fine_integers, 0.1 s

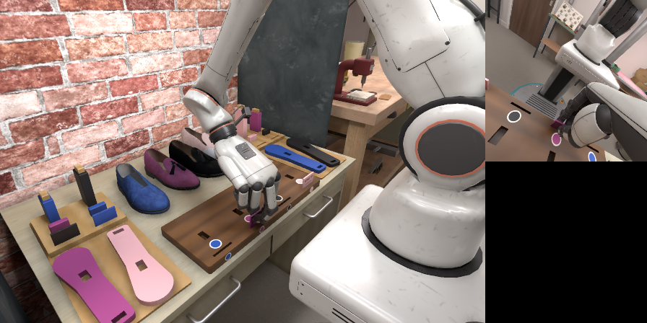R 375 25 56, -6 -1 -100, -100 5 5, 0, tips 21 54 176, 34 74 179, 9 76 178, -14 60 80, -31 59 72. Base. Camera 28 453 495, 60 -64 -48, -73 -68 0
37507,2457,5633,21303,-22414,-446,0,2102,5443,17618,3401,7389,17876,907,7576,17764,-1418,6030,7959,-3124,5937,7217,0,0,0

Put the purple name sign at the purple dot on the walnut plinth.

37421,2563,5410,21202,-22296,-262,0,2336,7351,16951,3109,6292,17462,770,6684,17351,-1452,5982,8000,-3068,5935,7218,-5,-8,-1
